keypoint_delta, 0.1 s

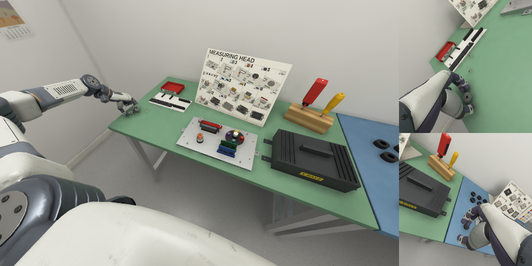R 554 321 62, 0 100 0, 57 0 82, 28, tips 15 26 125, 24 68 125, 7 68 125, -10 40 66, -21 40 60. L -390 491 585, 0 100 0, -72 0 -70, 36, tips 15 -21 125, 24 -72 126, 6 -73 125, -10 -40 66, -21 -39 60. Base. Head 23 49. Camera 508, 0 76 66, 100 0 0

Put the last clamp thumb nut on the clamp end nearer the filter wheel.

R500500500497500496503500503t500500500i500500500m500500500l500500500 L500500500504499505494499496t500495500i500506500m500504501r500500500l500500500 B500500500 E499500
